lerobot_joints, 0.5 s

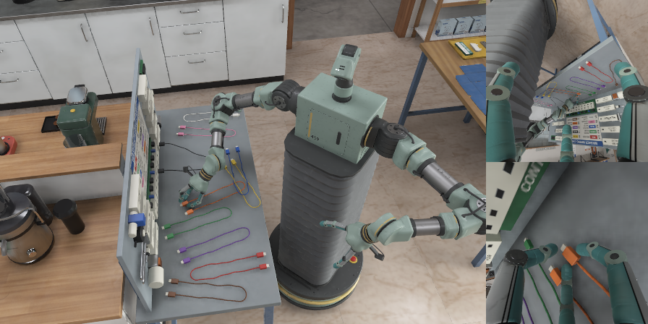R joints 1 63 -36 108 20 -64 -80, 446 -478 24, 64 -29 -71, -64 30 -71, 33, tips 0 -24 146, 21 12 146, -21 12 146. L joints 95 71 -96 122 -88 77 52, 383 230 286, -2 -53 -85, 88 39 -27, 142, tips 0 82 147, 71 -41 147, -71 -41 147. Torso joints 481. Base. Camera 1120 437 1491, -51 -43 -74, -61 79 -4
{"right_j1.pos": 1.0, "right_j2.pos": 62.8, "right_j3.pos": -35.8, "right_j4.pos": 108.2, "right_j5.pos": 20.2, "right_j6.pos": -63.8, "right_j7.pos": -79.8, "right_grip.pos": 23, "right_thumb_x.pos": 0.0, "right_thumb_y.pos": -24.2, "right_thumb_z.pos": 146.4, "right_index_x.pos": 21.1, "right_index_y.pos": 12.1, "right_index_z.pos": 146.3, "right_middle_x.pos": -21.2, "right_middle_y.pos": 11.8, "right_middle_z.pos": 146.4, "left_j1.pos": 95.0, "left_j2.pos": 71.1, "left_j3.pos": -95.8, "left_j4.pos": 122.2, "left_j5.pos": -88.0, "left_j6.pos": 76.5, "left_j7.pos": 51.9, "left_grip.pos": 100, "left_thumb_x.pos": 0.0, "left_thumb_y.pos": 82.0, "left_thumb_z.pos": 146.6, "left_index_x.pos": 71.1, "left_index_y.pos": -41.0, "left_index_z.pos": 146.5, "left_middle_x.pos": -71.1, "left_middle_y.pos": -41.0, "left_middle_z.pos": 146.5, "t1.pos": 480.8, "forward.pos": 0.0, "left.pos": 0.0, "turn_left.pos": 0.0}

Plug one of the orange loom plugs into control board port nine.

{"right_j1.pos": 1.1, "right_j2.pos": 62.0, "right_j3.pos": -36.1, "right_j4.pos": 107.1, "right_j5.pos": 19.2, "right_j6.pos": -62.9, "right_j7.pos": -80.0, "right_grip.pos": 23, "right_thumb_x.pos": 0.0, "right_thumb_y.pos": -22.3, "right_thumb_z.pos": 146.4, "right_index_x.pos": 19.6, "right_index_y.pos": 12.2, "right_index_z.pos": 146.8, "right_middle_x.pos": -19.2, "right_middle_y.pos": 12.3, "right_middle_z.pos": 146.8, "left_j1.pos": 95.0, "left_j2.pos": 70.9, "left_j3.pos": -95.9, "left_j4.pos": 122.0, "left_j5.pos": -88.0, "left_j6.pos": 76.5, "left_j7.pos": 51.9, "left_grip.pos": 100, "left_thumb_x.pos": 0.0, "left_thumb_y.pos": 82.0, "left_thumb_z.pos": 146.6, "left_index_x.pos": 71.1, "left_index_y.pos": -41.1, "left_index_z.pos": 146.5, "left_middle_x.pos": -71.1, "left_middle_y.pos": -41.0, "left_middle_z.pos": 146.5, "t1.pos": 480.7, "forward.pos": 0.0, "left.pos": 0.0, "turn_left.pos": 0.0}
